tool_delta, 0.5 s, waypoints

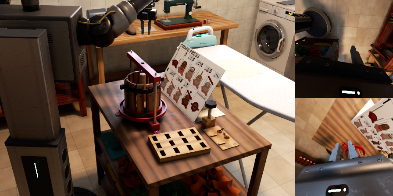R -3 536 1654, 0 100 -1, 98 0 -18, 25. L -739 536 1624, 0 100 -1, -25 1 97, 44. Base. Camera 1681, 0 50 87, 100 -1 0

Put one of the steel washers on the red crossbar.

R494497496500501501500 L505494498498499500500 B384490601
